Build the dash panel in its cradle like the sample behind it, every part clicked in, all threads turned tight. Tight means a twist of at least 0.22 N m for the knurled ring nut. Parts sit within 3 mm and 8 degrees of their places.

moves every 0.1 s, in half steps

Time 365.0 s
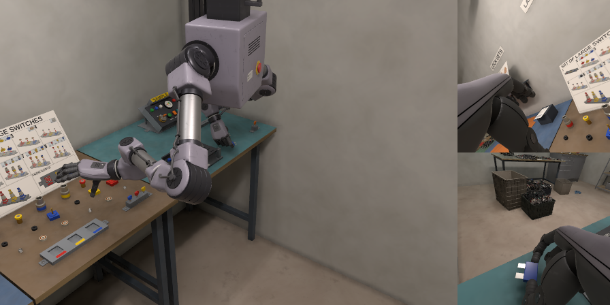C530 R512740688545588512509509401014t515526608i523565609m505545563r488543556l472540551e549660684 L384689528436577501577564498096t515512623i526395624m505394625r484394622l460398603e481644462

hold
hold
R498472499498504508500
R498446499497508516500
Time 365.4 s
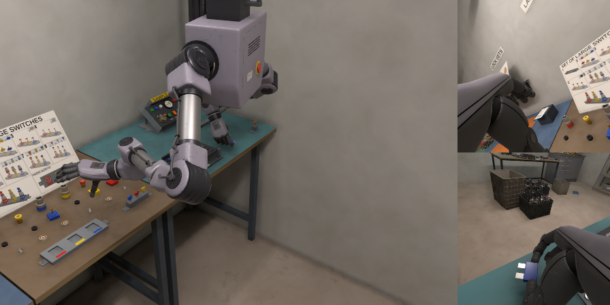C530 R511738688543589512507509401014t515526608i523565609m505545563r488543556l472540551e551658685 L384689528436577501577564498096t515512623i526395624m505394625r484394622l460398603e480644462

R499442502496512523500t501504499
R495452498495518531500t501506499i499493497
R490460493493520534500t501507498
R486466492496518533500t501508498i499491496
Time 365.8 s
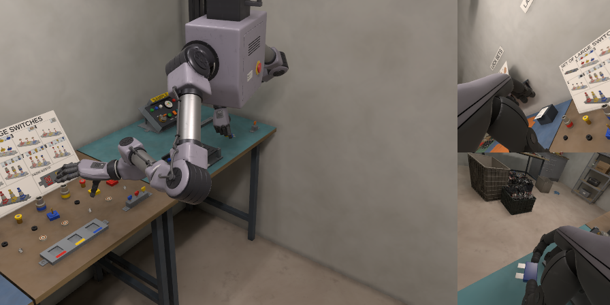C530 R509726687523597504493506400014t515526608i523565609m505545563r488543556l472540551e561641695 L384689528436577502577564498096t515512623i526395624m505394625r484394622l460398603e480644462

R481470489498518534500t502510497i499490495
R479476488498520534500t502511497i499489495
R477482487499520535500
R474486484500518538500t502513496i499487494
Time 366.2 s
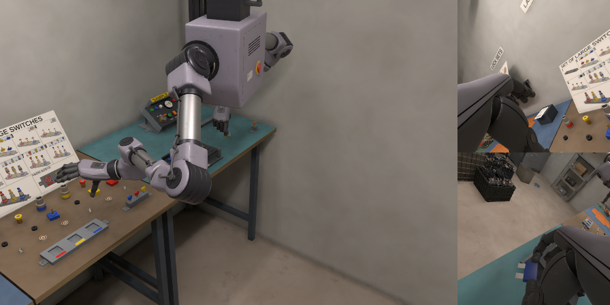C530 R504721684498600502478501402013t515526608i523565609m505545563r488543556l472540551e564623703 L384689528436577501577564498096t515512623i526395624m505394625r484394622l460398603e480644462

R471492482501518536500
R469496481504520535500
R471500482504520535500
R473502483506520536500
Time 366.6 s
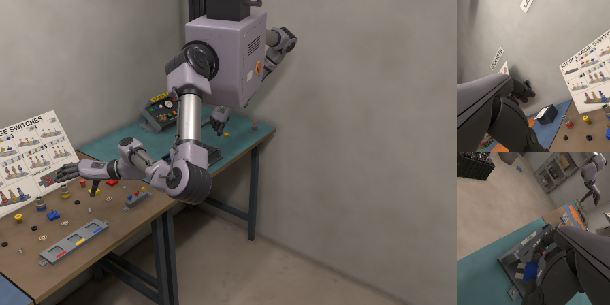C530 R496720680473596506465496407013t515526608i522565609m505545563r488543556l472540551e568617703 L384689528436577501577564498096t515512623i526395624m505394625r484394622l460398603e480644462

R471502482508518535500
R470502480509518533500
R467504481509518533500t501509498i499491496
R470506480509520533500t501505499i499494498
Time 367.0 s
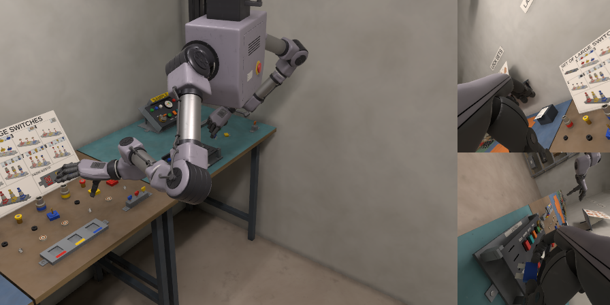C530 R489721677452586517453492412013t515526608i523565609m505545563r488543556l472540551e579627688 L384689528436577501577564499096t515512623i526395624m505394625r484394622l460398603e480644462

R470508480511520534500
R473508481512518532500i499494497
R474510484515518531500
R478510486515518531500
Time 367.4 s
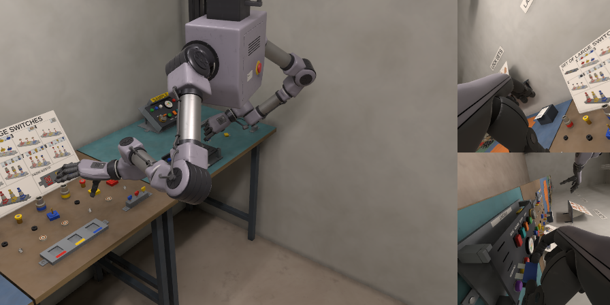C530 R482722673437571532444487418014t515526609i522565609m505545563r488543556l472540551e585640664 L384689528436577501577564498096t515512623i526395624m505394625r484394622l460398603e480644462

R482512485515518529500
R486514487517518530500
R487518490518518528500
R489522491517518525500
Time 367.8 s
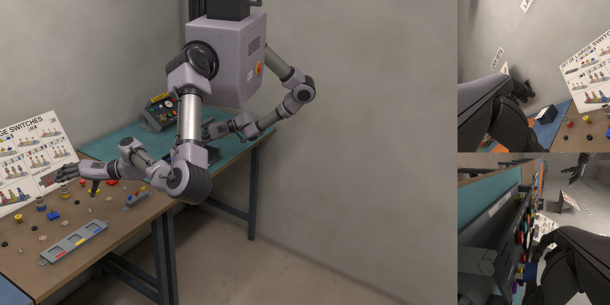C530 R479725671429551548436483425014t515526609i522565609m505545563r488543556l472540551e583650642 L384689528436577501577564498096t515512623i526395624m505394625r484394622l460398603e480644462

R494514495510510516500
hold
hold
R500500500
